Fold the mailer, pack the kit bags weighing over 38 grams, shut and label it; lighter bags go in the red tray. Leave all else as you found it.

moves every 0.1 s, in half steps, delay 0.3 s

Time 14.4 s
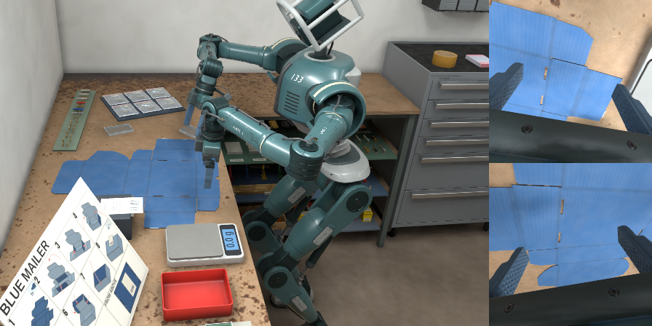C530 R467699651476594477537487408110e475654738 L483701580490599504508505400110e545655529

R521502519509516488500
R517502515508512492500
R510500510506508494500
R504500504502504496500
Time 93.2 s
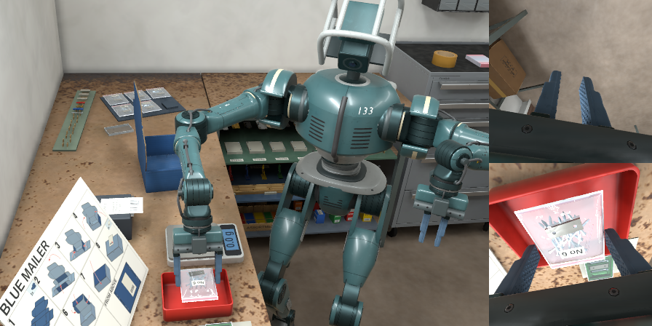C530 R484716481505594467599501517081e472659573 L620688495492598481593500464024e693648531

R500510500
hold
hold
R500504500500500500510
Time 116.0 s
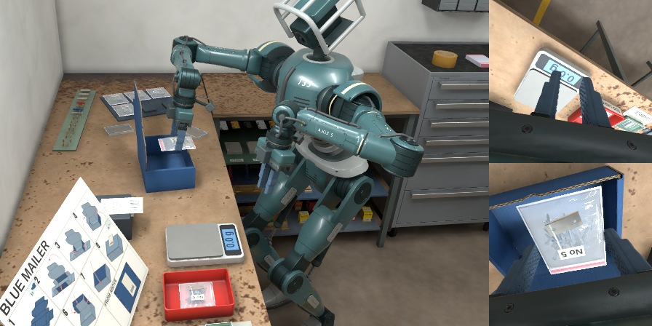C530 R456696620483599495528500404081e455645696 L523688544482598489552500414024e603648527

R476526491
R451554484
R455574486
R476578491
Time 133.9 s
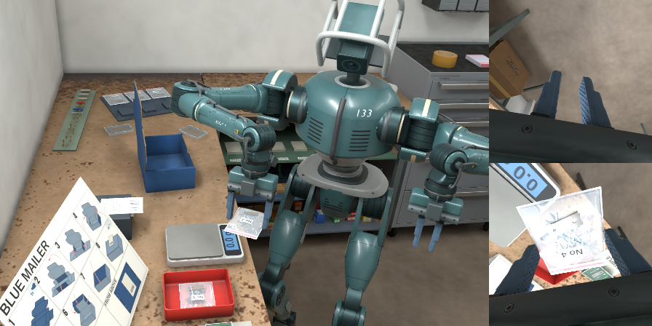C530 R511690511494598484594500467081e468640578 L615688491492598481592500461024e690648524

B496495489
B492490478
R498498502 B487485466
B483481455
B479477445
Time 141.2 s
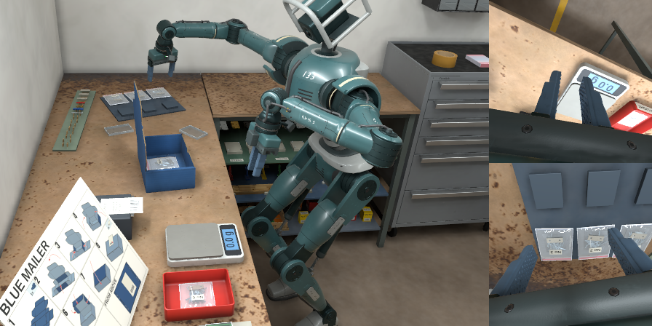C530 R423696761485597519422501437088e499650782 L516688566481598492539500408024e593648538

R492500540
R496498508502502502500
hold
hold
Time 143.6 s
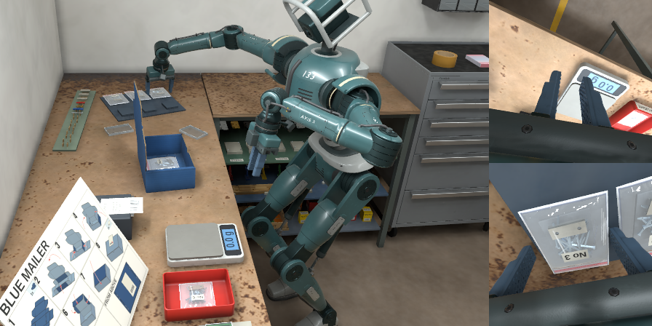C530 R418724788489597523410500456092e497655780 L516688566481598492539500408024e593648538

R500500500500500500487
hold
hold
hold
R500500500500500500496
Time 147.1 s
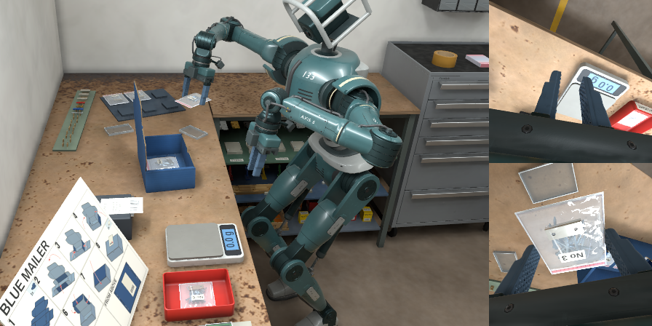C530 R464690690484597480578500438081e490645773 L516688566481598492539500408024e593648538

hold
hold
B501501503
B504505511
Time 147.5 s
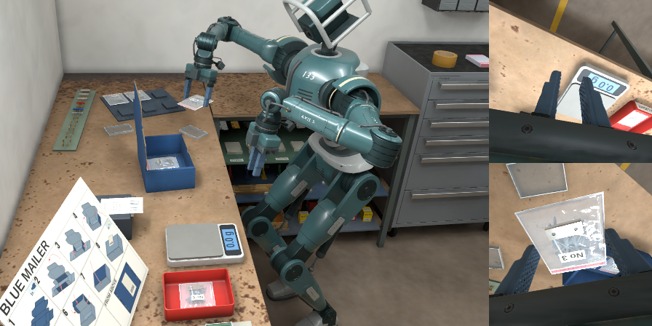C530 R466690687485597479582500442081e489645772 L516688566481598492539500408024e593648538

B508509522
B511514533
B515519544
B518523554
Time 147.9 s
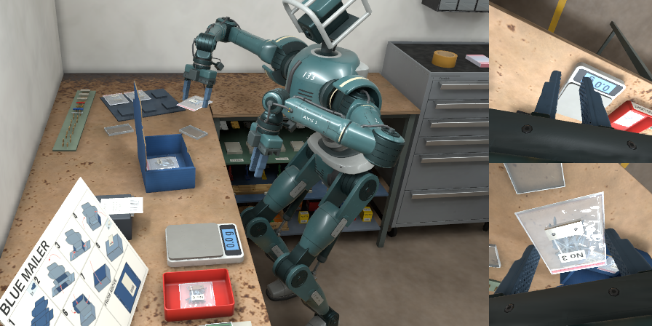C530 R465690685486597478582500443081e487645769 L517687565481598492540500408024e594648537

B520526562
B522529568
B524532573
B525533577
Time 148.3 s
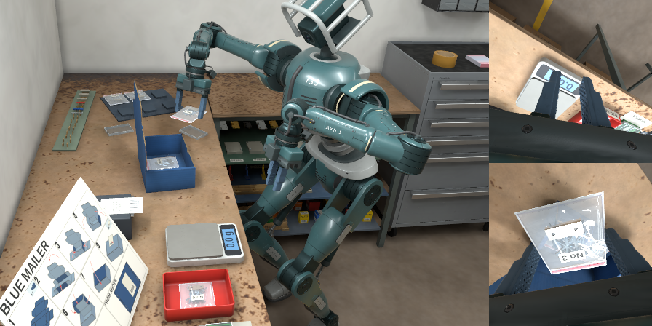C530 R462690656489597477590500456081e474645748 L531688545482598489553500415024e609648531

B525534579
B525534578
B524533576
B523531573
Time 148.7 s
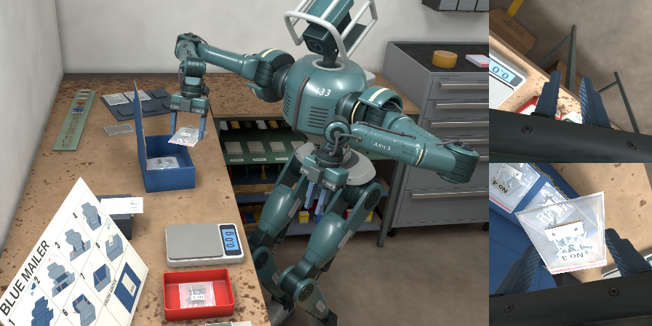C530 R465690613494597475597500477081e457645706 L557688520485598485571500429024e636648524

B522529567
B520525560
B517522552
B514518542
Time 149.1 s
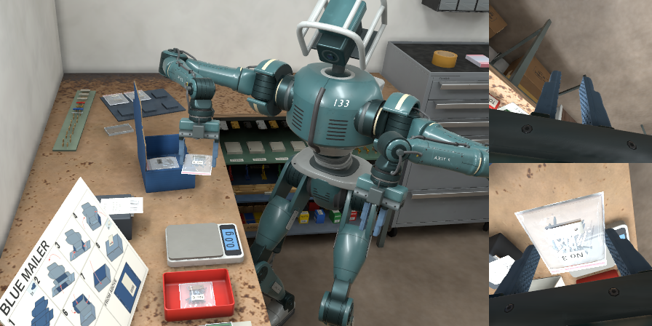C530 R478690572500597474600500500081e449645660 L589688502489598483585500447024e665648523

B510513531
B507508520
B503503509
hold
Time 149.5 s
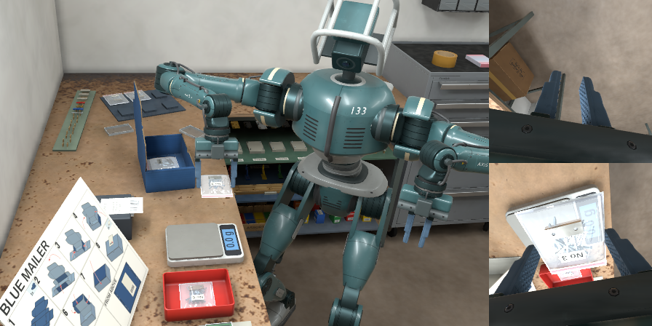C530 R492690547504597475599500514081e450645627 L612688494491598481592500460024e685648526

hold
hold
hold
R473510473
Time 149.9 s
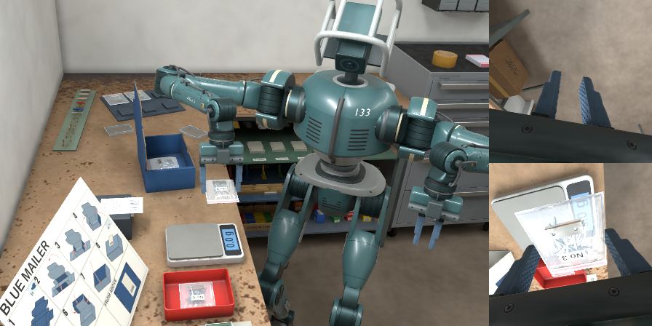C530 R494690543505597475599500517081e451645619 L615688493492598481593500462024e690648527

R444522449
R435532439500498500500
R441538445
R458552460
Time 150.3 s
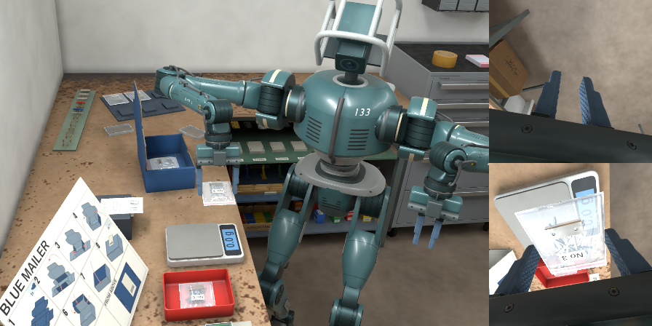C530 R490691539505597475599500517081e451645619 L615688493492598481593500462024e690648527

R473568475
R487580489e500516494
R496584496
R500572500
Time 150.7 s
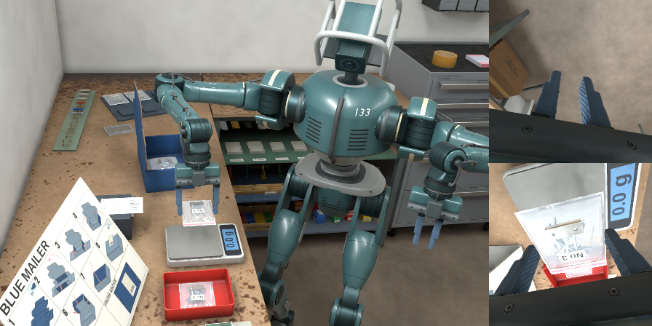C530 R479701529505597475598500517081e451648614 L615688493492598481593500462024e690648527

R502554502
R502528502
hold
hold
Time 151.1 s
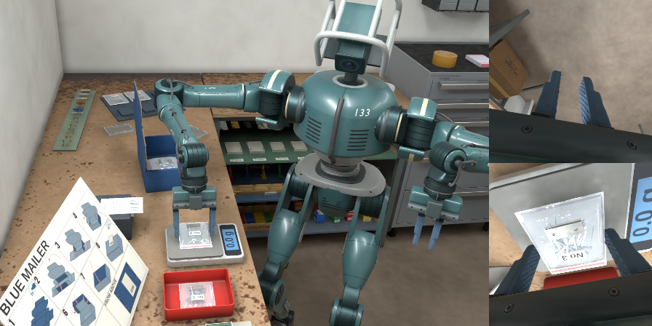C530 R478717528505597475599500517081e451653612 L615688493492598481593500462024e690648527

R500496500502500500523
R500490500
R500490500510500504500
R500496502516500505500
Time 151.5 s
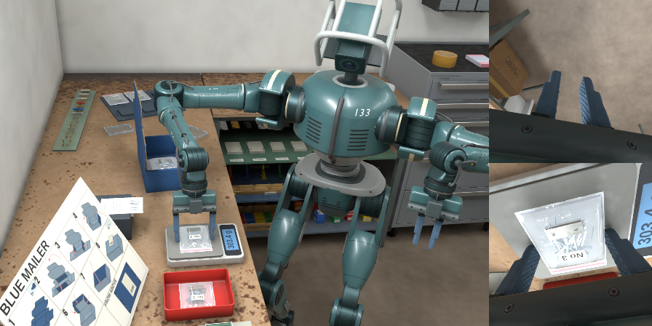C530 R478719528505597474599500517081e451654612 L615688493492598481593500462024e690648527

R500498500512500503500
hold
hold
hold
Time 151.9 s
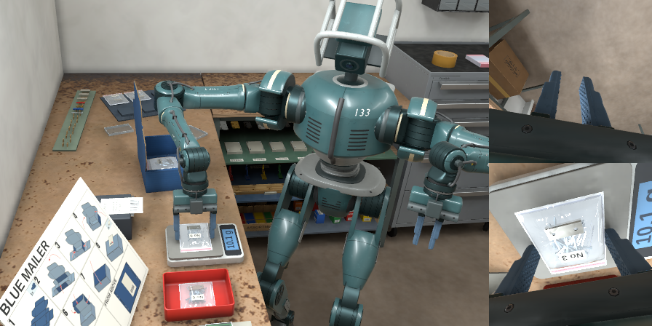C530 R478718528503598482598500517081e452653609 L615688493492598481593500462024e690648527

hold
hold
hold
hold
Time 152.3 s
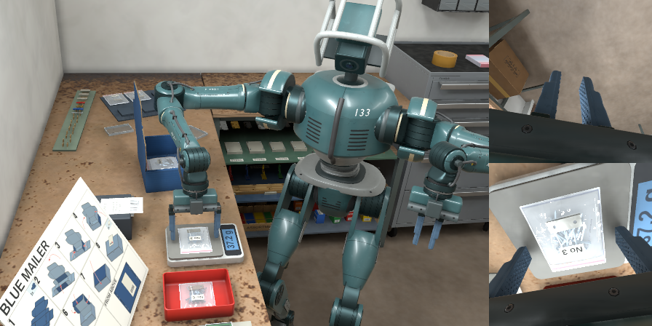C530 R478718528503598483598500517104e452653608 L615688493492598481593500462024e690648527

R498502502
hold
R498500502
hold
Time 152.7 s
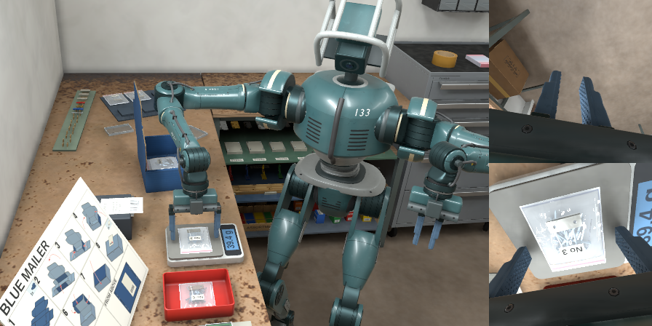C530 R478718528503598483598500517104e452653608 L615688493492598481593500462024e690648527

R500500500
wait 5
R500506500502500500474
R500512500
R500512500
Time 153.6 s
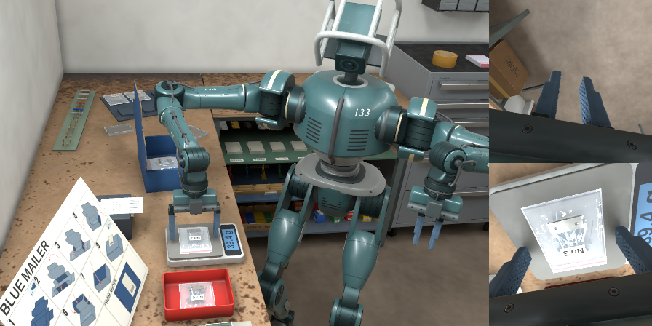C530 R478718529503598483598500517104e452653608 L615688493492598481593500462024e690648527

hold
hold
R498496500
R498460500
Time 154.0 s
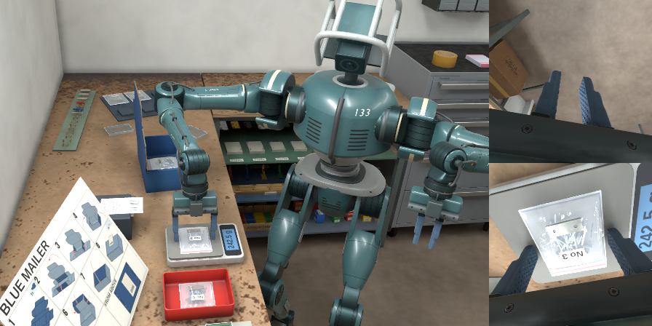C530 R478719529503599483598500517082e452653608 L615688493492598481593500462024e690648527

R500418500498500500496
R510402498498502500500e502464502
R520414495500508500500
R541440486500516500500
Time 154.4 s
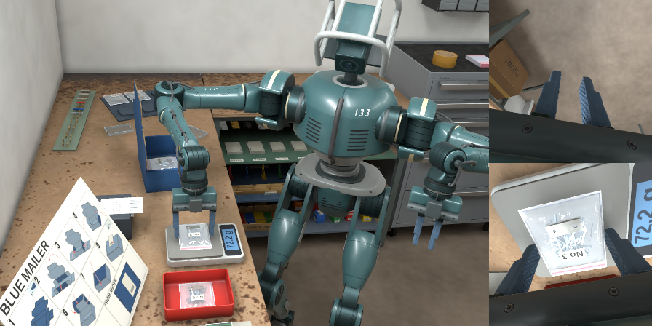C530 R478714529503599483598500517081e452652608 L615688493492598481593500462024e690648527

R563462481500522500500
R583480476500528500500
R595494474500532500500e529478429
R601500473500534500500e536478422
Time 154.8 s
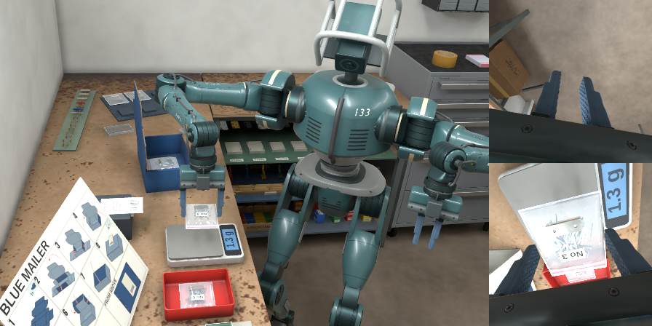C530 R484698527501598483600500509081e453646606 L615688493492598481593500462024e690648527

R601500473498536498500e544480420
R599500471498536498500e548484422
R599500471500536498500e558484419
R601500473500536498500e566486421
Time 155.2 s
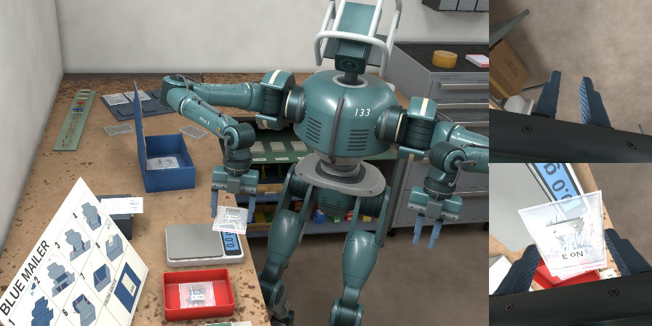C530 R502696522497599483599501489081e459641591 L615688493492598481593500462024e690648527

R601498473498536500500e571486427
R599498473498534500500e579488430
R593500476500532498500e579492438
R557500485500520498500
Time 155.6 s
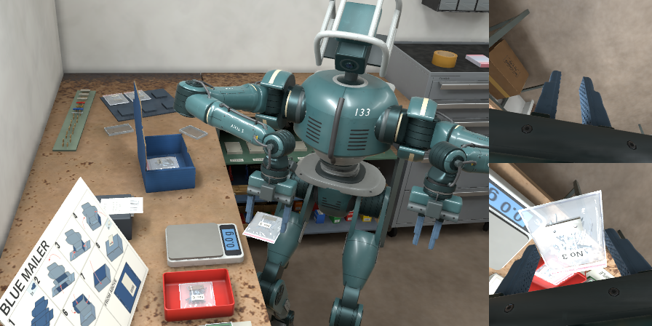C530 R526696515493599485591500459081e471638574 L615688493492598481593500462024e690648527

R520500495
hold
R498500500500500500500
hold
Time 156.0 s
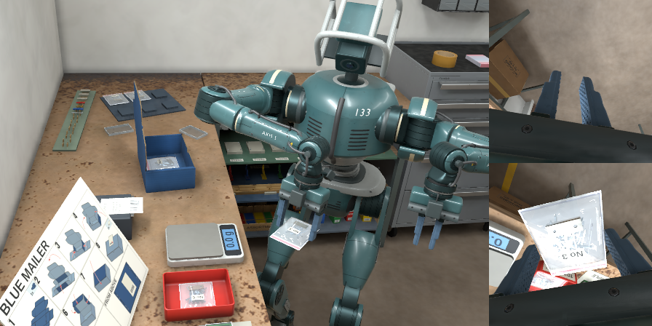C530 R542696511490599486582501443081e486636562 L615688493492598481593500462024e690648527

B499497496
B497493488
B495488480
B493483472
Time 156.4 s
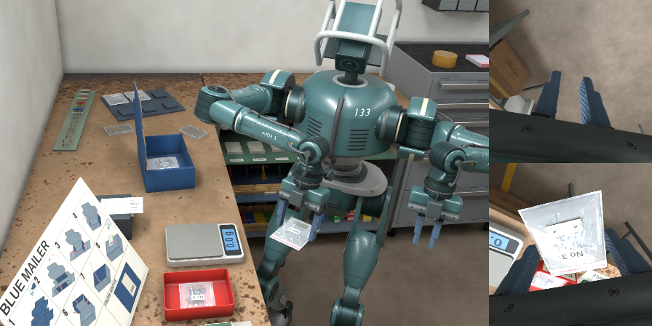C530 R542696511490599486582500443081e486636562 L615688493492598481593500462024e690648527

B491479465
B489475458
B488472453
B487469448
